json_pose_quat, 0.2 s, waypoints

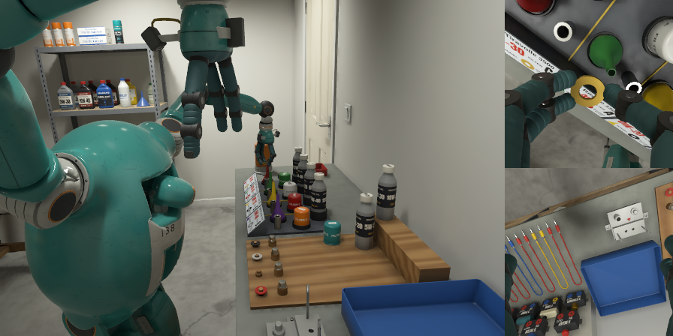R 388 -327 493, 0 0 -100, 0 100 0, 126, tips 0 -75 146, 12 74 147, -12 74 147. L 261 690 157, -4 2 -100, 78 -63 -4, 23, tips 0 21 145, 12 -19 146, -12 -19 146. Base. Camera 534 -736 572, -22 93 -29, 98 22 -4
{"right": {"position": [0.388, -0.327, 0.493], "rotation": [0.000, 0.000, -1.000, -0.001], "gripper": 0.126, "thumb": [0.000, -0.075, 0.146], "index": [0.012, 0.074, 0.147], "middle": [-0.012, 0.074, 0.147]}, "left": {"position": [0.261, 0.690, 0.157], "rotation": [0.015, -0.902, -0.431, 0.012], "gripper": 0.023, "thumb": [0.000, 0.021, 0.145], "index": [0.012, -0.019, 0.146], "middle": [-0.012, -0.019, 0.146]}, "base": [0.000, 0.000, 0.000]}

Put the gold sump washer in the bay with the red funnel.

{"right": {"position": [0.387, -0.327, 0.494], "rotation": [0.000, -0.001, -1.000, 0.000]}, "left": {"position": [0.252, 0.742, 0.101], "rotation": [0.016, -0.893, -0.451, 0.009], "gripper": 0.008, "thumb": [0.000, 0.015, 0.144], "index": [0.012, -0.015, 0.145], "middle": [-0.012, -0.015, 0.145]}, "base": [0.000, 0.000, 0.001]}
